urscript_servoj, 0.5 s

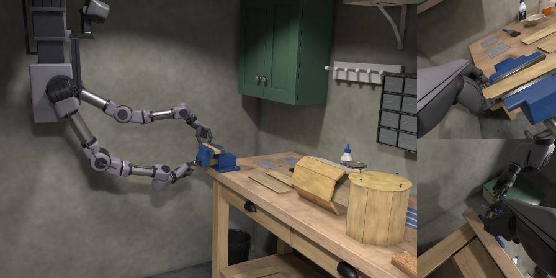R joints 19 -6 58 115 -31 -143, 655 -29 853, 83 22 -51, 34 51 79, 0, tips 33 78 94, 28 121 116, 5 41 64, -11 38 59, -27 36 54. L joints 55 -16 42 -11 -59 25, 754 71 999, 3 -23 -97, -99 -13 0, 24, tips 14 -27 124, 22 -65 125, 5 -65 124, -12 -43 56, -28 -40 51. Torso joints 593. Base. Camera 118 -2039 1531, 29 93 -22, 96 -30 1
servoj([0.3379, -0.1006, 1.0142, 2.0118, -0.5342, -2.5020]) # right
rq_move(255) # right
set_thumb([0.033, 0.078, 0.094]) # right
set_index([0.028, 0.121, 0.116]) # right
set_middle([0.005, 0.041, 0.064]) # right
set_ring([-0.011, 0.038, 0.059]) # right
set_little([-0.027, 0.036, 0.054]) # right
servoj([0.9591, -0.2863, 0.7305, -0.1978, -1.0297, 0.4354]) # left
rq_move(192) # left
set_thumb([0.014, -0.027, 0.124]) # left
set_index([0.022, -0.065, 0.125]) # left
set_middle([0.005, -0.065, 0.124]) # left
set_ring([-0.012, -0.043, 0.056]) # left
set_little([-0.028, -0.040, 0.051]) # left
set_torso([0.593])
set_base([0.000, 0.000, 0.0000])

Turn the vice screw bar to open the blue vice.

servoj([0.3158, 0.0407, 1.0732, 2.1162, -0.4859, -2.4749]) # right
set_thumb([0.033, 0.078, 0.095]) # right
set_index([0.027, 0.112, 0.120]) # right
servoj([0.9631, -0.2855, 0.7249, -0.1967, -1.0261, 0.4383]) # left
rq_move(232) # left
set_thumb([0.020, -0.066, 0.106]) # left
set_index([0.021, -0.047, 0.118]) # left
set_middle([0.005, -0.045, 0.115]) # left
set_ring([-0.012, -0.042, 0.056]) # left
set_base([0.000, 0.000, -0.0004])
